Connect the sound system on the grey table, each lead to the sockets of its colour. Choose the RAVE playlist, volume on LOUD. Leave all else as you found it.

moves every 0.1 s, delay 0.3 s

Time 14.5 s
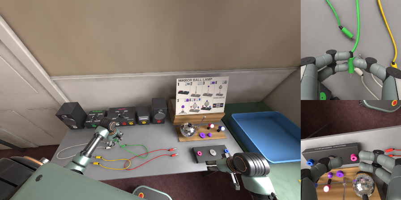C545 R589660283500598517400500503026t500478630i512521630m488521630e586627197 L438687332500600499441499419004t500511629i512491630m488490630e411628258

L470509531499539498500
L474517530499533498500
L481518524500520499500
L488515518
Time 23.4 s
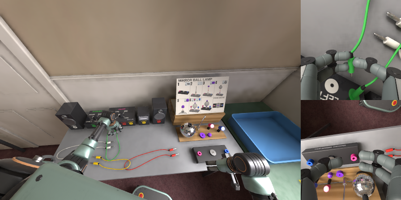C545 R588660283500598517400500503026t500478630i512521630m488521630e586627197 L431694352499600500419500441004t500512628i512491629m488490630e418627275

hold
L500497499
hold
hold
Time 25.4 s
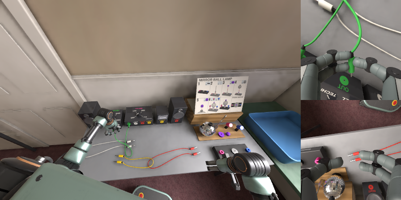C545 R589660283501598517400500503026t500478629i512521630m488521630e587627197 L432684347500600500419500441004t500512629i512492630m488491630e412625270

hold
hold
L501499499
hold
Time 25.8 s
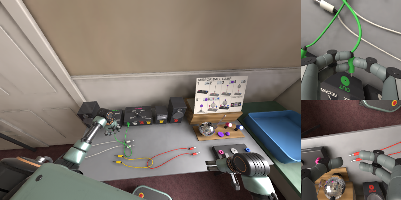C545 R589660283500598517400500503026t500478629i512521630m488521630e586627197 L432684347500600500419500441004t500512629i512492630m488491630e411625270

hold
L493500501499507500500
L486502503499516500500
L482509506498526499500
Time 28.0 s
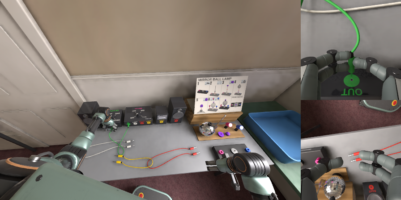C545 R589660283500598517400500503026t500478630i512521630m488521630e586627197 L420696359500600495400500499004t500512629i512492630m488491630e415622283

L500499504
L500499503
L500498502
hold
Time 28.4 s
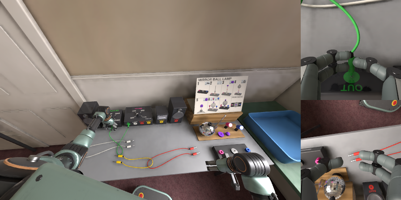C545 R589660283500598517400500503026t500478629i512521630m488521630e586627197 L419696361500600495400500499004t500512629i512492630m488491630e416621285

hold
L500498505
L499497509t500483488i500514491m500515491
L499496513t500481486i500515490m500516490
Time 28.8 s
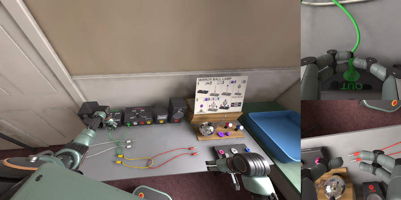C545 R588660283500598517400500503026t500478629i512521630m488521630e586627197 L419696362500600495400500499004t500512629i512492630m488491631e416621287

L499496514i500516490m500517490
L499495517
L499494519
L499494520
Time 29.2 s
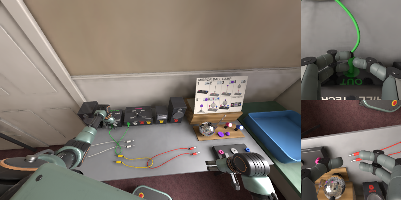C544 R589660283500598517400500503026t500478629i512521630m488521630e586627198 L419696364500600494400500499003t500512629i512492630m488491631e418620290

L499494519
L499495514
L499497509
L500498504
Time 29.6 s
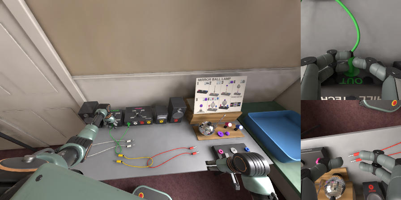C544 R588660284500598518400500503026t500478629i512521630m488521630e586628199 L419696367500600493400500499003t500511630i512492631m488491631e420619295

L500499499
L501499498
L501499498
hold
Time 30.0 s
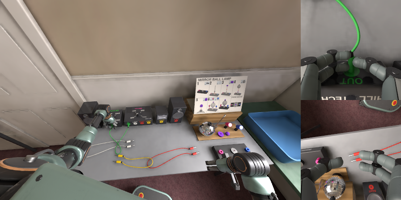C544 R589660283500598517400500503026t500478629i512521630m488521630e586627198 L419696365500600495400500499003t500512630i512492631m488491631e418620291

hold
L501499500t500490493i500509495m500509495
L500499502t500500499i500501500m500501500
Lt500502500i500499500m500499500
Lt500503500i500497500m500497500
L500498501t500503500i500496500m500496500
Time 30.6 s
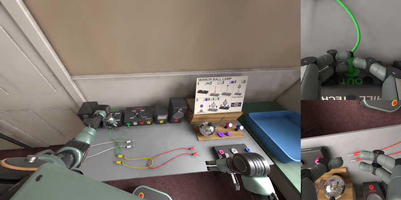C545 R589660283500598517400500503026t500478629i512521630m488521630e586627197 L419696364500600495400500499003t500512630i512492631m488491631e418620289

L500497500t500507500i500490499m500491499
L500491497t500508500i500490500
L501485492t500502500i500496500m500497500
L506483484t500503500i500495500m500495500
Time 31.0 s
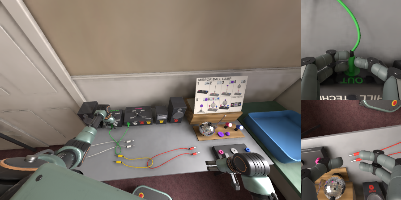C544 R588660283500598517400500503026t500478629i512521630m488521630e586627197 L419695365500600495400500499008t500515630i512490631m488489631e418620290

L514486475501503500500m500497500
L524491467503515500500
L532495462505528500500
L535498463506536501500
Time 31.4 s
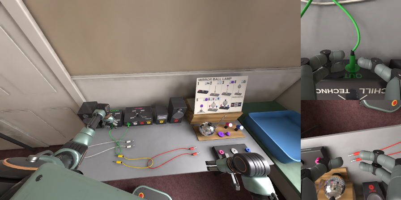C545 R588660283500598517400500503026t500478629i512521630m488521630e586627197 L420691361500600495400500499021t500520630i512482631m488482631e415621285

L534499467506539502500
L532499472506539503500
L532500474506539504500
L531500474506539505500
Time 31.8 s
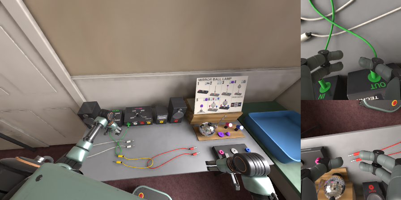C545 R589660283500598517400500503026t500478629i512521630m488521630e586627197 L432688347499600502405498533026t500522630i512479631m488479631e413626269

L531500474506539506500
L529504476505536507500
L527510478504532506500
L521515483503521504500
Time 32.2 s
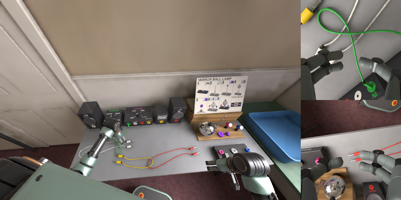C545 R589660283500598517400500503026t500478629i512521630m488521630e586627197 L445688336497599512438489578026t500522630i512479631m488479631e421632254

L514517489502509502500
L507513494
L503506497500501500500
L501502498
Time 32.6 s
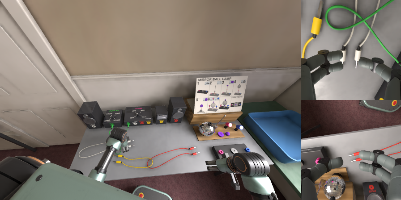C544 R588660283500598517400500503026t500478629i512521630m488521630e586627198 L456692328496598520478480595026t500522630i512479631m488479631e434634241

hold
hold
hold
L499506500500499500500
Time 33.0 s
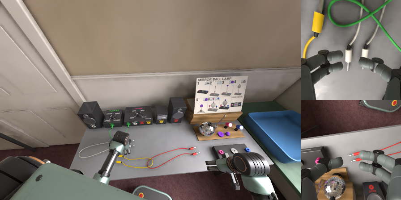C545 R588660283500598517400500503026t500478629i512521630m488521630e586627197 L458696326496598520480479596026t500522630i512479631m488479631e438634238

L499512501
L499514501
L500513500
L500511499
L500508499t500494500i500504500m500504500
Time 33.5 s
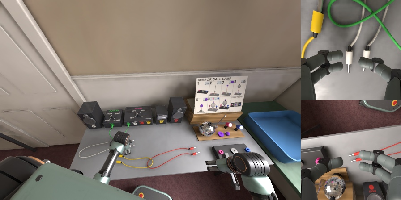C544 R588660283500598517400500503026t500478629i512521630m488521630e586627197 L458698327496598520479479596026t500522630i512479631m488479631e438634239

L500505497498500499500i500505500m500505500
L500502495496500499500t500494500i500505500m500505500
L500502493494500499500i500505500m500505500
L501502493492500498500t500502500i500505500m500505500
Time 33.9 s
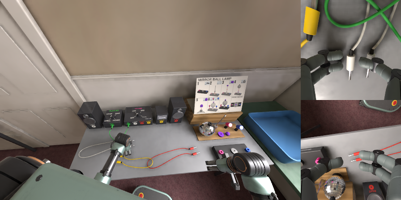C544 R588660283500598517400500503026t500478629i512521630m488521630e586627197 L458703327496598520479479596025t500522630i512479631m488479631e438634239

L501501494492500498500i500505500m500505500
L500501495492500498500i500504501m500504501
L500501496494500499500i500504501m500504501
L500501497496500499500i500504501m500504501
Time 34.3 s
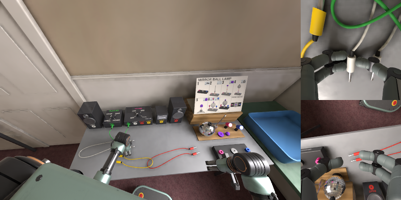C544 R588660283500598517400500503026t500478629i512521630m488521630e586627197 L458704325497599512479487597013t500516630i512486630m488486630e438634242

L500500498498500499500i500505500m500499500
Lt500494498i500502499m500502499
L499496499t500486493i500507495m500508495
L500491499t500480488i500512491m500514491
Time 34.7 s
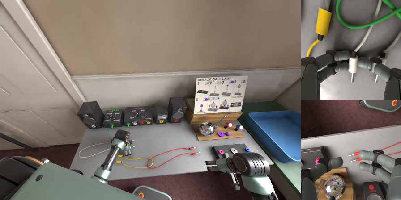C544 R588660283500598517400500503026t500478629i512521630m488521630e586627197 L459705323499600504479496598012t500520630i512491631m488491631e437635245

L500482499t500481488i500514490m500515491
L500477499t500486492i500511493m500512493
L499478499t500487493m500511494
L499484499
